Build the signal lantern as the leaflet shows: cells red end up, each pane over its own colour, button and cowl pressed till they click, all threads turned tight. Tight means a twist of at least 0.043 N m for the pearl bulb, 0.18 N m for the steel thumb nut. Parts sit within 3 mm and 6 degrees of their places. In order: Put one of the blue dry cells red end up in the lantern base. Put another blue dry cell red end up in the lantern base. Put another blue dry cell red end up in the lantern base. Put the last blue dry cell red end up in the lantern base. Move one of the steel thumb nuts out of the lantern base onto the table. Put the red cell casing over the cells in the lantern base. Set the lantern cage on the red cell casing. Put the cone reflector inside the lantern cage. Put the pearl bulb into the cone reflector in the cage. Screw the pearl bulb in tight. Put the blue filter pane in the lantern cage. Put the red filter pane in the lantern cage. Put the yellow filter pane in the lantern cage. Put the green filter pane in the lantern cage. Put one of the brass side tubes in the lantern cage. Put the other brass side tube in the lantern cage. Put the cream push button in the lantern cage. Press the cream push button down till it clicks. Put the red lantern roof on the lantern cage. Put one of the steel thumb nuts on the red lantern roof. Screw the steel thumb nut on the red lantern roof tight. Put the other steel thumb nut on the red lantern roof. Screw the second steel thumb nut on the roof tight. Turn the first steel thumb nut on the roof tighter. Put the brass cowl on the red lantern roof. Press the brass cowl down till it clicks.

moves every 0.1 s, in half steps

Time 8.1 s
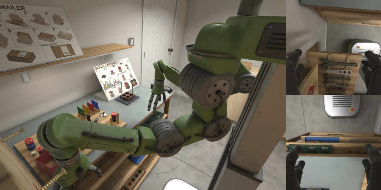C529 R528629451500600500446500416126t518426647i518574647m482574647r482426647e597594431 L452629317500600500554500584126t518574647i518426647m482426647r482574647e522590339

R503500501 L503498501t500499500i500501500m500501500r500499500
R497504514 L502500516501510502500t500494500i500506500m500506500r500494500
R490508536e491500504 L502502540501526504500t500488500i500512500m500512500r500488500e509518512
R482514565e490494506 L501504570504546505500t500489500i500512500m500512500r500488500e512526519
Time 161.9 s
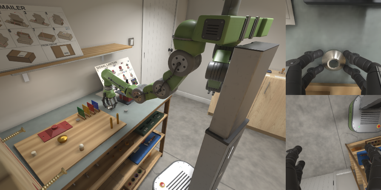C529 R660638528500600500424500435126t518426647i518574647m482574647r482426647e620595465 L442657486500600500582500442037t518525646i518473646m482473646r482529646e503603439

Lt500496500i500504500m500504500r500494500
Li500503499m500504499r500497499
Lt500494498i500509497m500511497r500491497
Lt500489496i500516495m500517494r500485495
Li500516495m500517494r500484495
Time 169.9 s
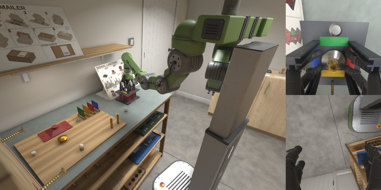C529 R660638528500600500424500435126t518426647i518574647m482574647r482426647e620595465 L473634522500600500582500443047t519531646i518468646m482469646r482532646e514590459

L500422497
L502414496498500501500
L497422490
L490440477497500502500
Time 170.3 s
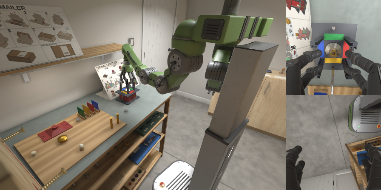C529 R660638528500600500424500435126t518426647i518574647m482574647r482426647e620595465 L473618522499600500582501443047t519531646i518468646m482469646r482532646e513581460

L477460454494498502500
L466476430492498503500
L459492411492498503500
L455504399494500505500
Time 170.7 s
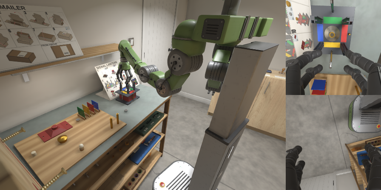C529 R660638528500600500424500435126t518426647i518574647m482574647r482426647e620595465 L467613509496600496583501444047t519531646i518468646m482469646r482532646e512577453

L458512393494500505500
L461518391492500503500
L464520391491500505500
L465522393491500505500
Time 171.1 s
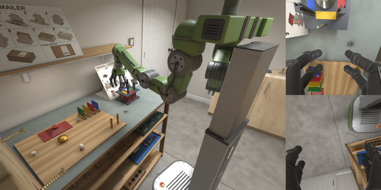C529 R659638528500600500424500435126t518426647i518574647m482574647r482426647e620595465 L458616487493599492583501444047t519531646i518468646m482469646r482532646e513581441

L467524392492500503500
L467524392492500503500
L468522390491500505500
L469522390491500505500
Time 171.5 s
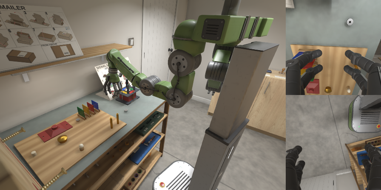C529 R659638528500600500424500435126t518426647i518574647m482574647r482426647e620595465 L451621465491599487582500443047t519531646i518468646m482469646r482532646e515586430

L470522392494502505500
L470522392494502505500
L470522392491500505500
L468520393491500505500
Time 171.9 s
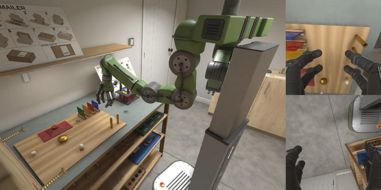C529 R659638528500600500424500435126t518426647i518574647m482574647r482426647e620595465 L444625443487598483582500443047t519531646i518468646m482469646r482532646e516591421

L468520393492500506500
L470520392494500505500
L470522392494500505500
L470520392492500506500
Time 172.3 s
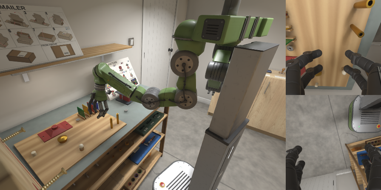C529 R659638528500600500424500435126t518426647i518574647m482574647r482426647e620595465 L437630421484596478582500442047t519531646i518468646m482469646r482532646e516597414

L470520392492500506500
L468520393491500505500
L468520393491500505500
L469518395492500506500
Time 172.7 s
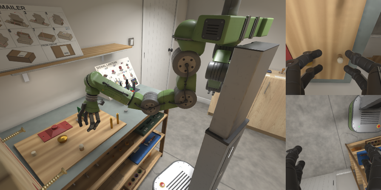C529 R659638528500600500424500435126t518426647i518574647m482574647r482426647e620595465 L430634399482595473582500442047t519531646i518468646m482469646r482532646e514600408

L473516402494502505500
L475516416494502505500
L482518441
L492518466498500504500
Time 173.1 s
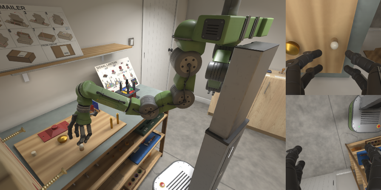C529 R659638528500600500424500435126t518426647i518574647m482574647r482426647e620595465 L425638381479593470581500442047t519531646i518468646m482469646r482532646e511603403

L497512487
L502504496498500501500
hold
hold
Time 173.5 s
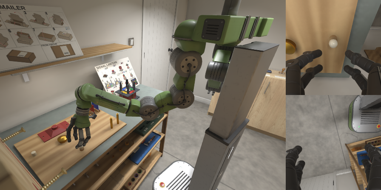C529 R659638528500600500424500435126t518426647i518574647m482574647r482426647e620595465 L424640380478593470581500442047t519531646i518468646m482469646r482532646e512603403

L501498502
Le514456502
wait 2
L503504500t499496500i500504500m500505500r500496500
L503510500
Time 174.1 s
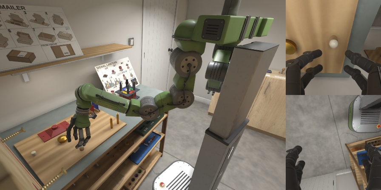C529 R659638528500600500424500435126t518426647i518574647m482574647r482426647e620595465 L424640380478593470581500442046t519531646i518469646m482469646r482531646e512604403

L503512500t500496500r500496500
L502512499t500496500i500504500m500505500r500496500
L502512499t500496500i500504500r500496500
L503514500t500496500r500496500
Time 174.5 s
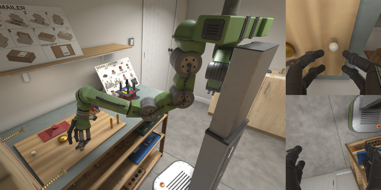C529 R659638528500600500424500435126t518426647i518574647m482574647r482426647e620595465 L424643380478593470581500442036t518525646i518474646m482475646r482526646e512605403

L503518500t500499500i500501500r500499500
L503522500t500496499i500507499m500507498r500493499
L503516500t500500501i500500501m500501500r500500501
Lt500496499i500506499m500506499r500494499
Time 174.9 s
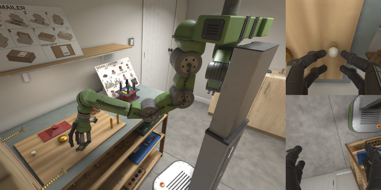C529 R659638528500600500424500435126t518426647i518574647m482574647r482426647e620595465 L424647380478593469581500442028t518522646i518478646m482480645r482522646e513606403

L500498500t500501501i500499501m500497501r500501501
hold
Lt500499501i500501501m500500501r500499501
Lt500495500i500504500m500504500r500496500
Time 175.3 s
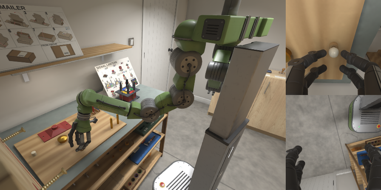C529 R659638528500600500424500435126t518426647i518574647m482574647r482426647e620595465 L424647380478593470581500442028t518522647i518478647m482478646r482522647e513606403

Li500505500r500495500
Lt500495500i500505500m500505500r500495500
Lt500495500i500505500m500504500r500495500
Lt500499500i500501500m500504500r500495500
